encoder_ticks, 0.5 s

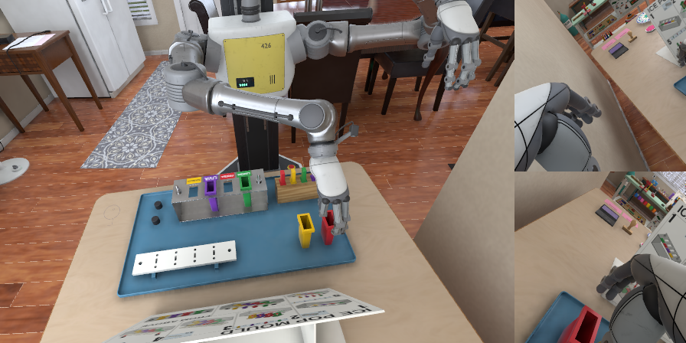R joints 96 20 -78 61 -115 71 -115, 733 107 851, 0 0 -100, 100 1 0, 87, tips 10 -1 134, 26 103 136, 7 102 136, -11 43 71. L joints 51 85 -7 122 86 -99 47, 539 406 1086, 0 0 -100, -100 0 0, 104, tips 9 10 133, 25 -112 135, 7 -113 135, -11 -113 131. Torso joints 542. Base. Camera 1146 -93 1403, -73 5 -68, 12 99 -6
3143,2277,1157,2739,742,2854,739,87,10,-1,134,26,103,136,7,102,136,-11,43,71,2634,3016,1964,3441,3029,923,2587,104,9,10,133,25,-112,135,7,-113,135,-11,-113,131,542,0,0,2048

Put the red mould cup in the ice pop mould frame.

3125,2271,1144,2745,724,2837,764,51,13,17,134,26,83,136,7,82,136,-11,43,71,2634,3016,1964,3442,3029,923,2587,104,9,10,133,25,-112,135,7,-113,135,-11,-113,131,542,0,0,2048
